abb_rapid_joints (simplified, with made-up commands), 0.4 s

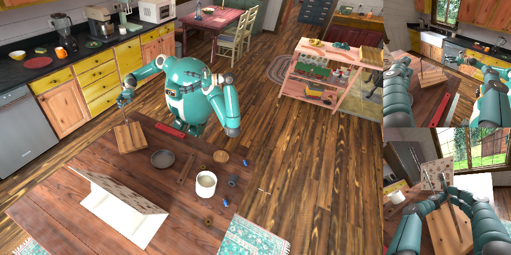R joints 40 50 -29 130 26 -36 140, 499 -52 1122, 73 68 -6, 66 -72 -19, 2, tips 0 -9 143, 12 8 146, -12 12 148. L joints 34 63 56 135 -65 84 -64, 271 257 1332, 62 -77 -16, -75 -64 14, 126, tips 0 75 145, 12 -74 147, -12 -74 147. Torso joints 486. Base. Camera 944 973 1898, -53 -51 -67, -71 70 3
T_ROB_R: MoveAbsJ [40.3,50.0,-29.5,129.6,26.2,-36.5,139.6], v10, fine, tool0;
T_ROB_R: g_MoveTo 1.9;
T_ROB_R: Set_thumb [0.0,-9.1,143.2];
T_ROB_R: Set_index [11.5,7.6,145.6];
T_ROB_R: Set_middle [-11.5,12.2,147.5];
T_ROB_L: MoveAbsJ [34.4,62.6,55.6,135.3,-64.6,84.4,-64.3], v10, fine, tool0;
T_ROB_L: g_MoveTo 126.1;
T_ROB_L: Set_thumb [0.0,75.1,145.4];
T_ROB_L: Set_index [11.5,-74.1,146.5];
T_ROB_L: Set_middle [-11.5,-74.1,146.5];
Set_torso [486.1];
Set_base [0.0,0.0,0.0];

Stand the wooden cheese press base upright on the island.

T_ROB_R: MoveAbsJ [37.3,45.6,-31.8,134.3,15.0,-39.5,134.9], v100, fine, tool0;
T_ROB_R: g_MoveTo 0.0;
T_ROB_R: Set_thumb [0.0,16.9,127.2];
T_ROB_R: Set_index [11.5,-15.6,132.3];
T_ROB_R: Set_middle [-11.5,-19.8,129.4];
T_ROB_L: MoveAbsJ [34.3,62.4,55.6,135.2,-64.6,84.5,-64.5], v10, fine, tool0;
Set_base [0.1,-0.1,0.0];
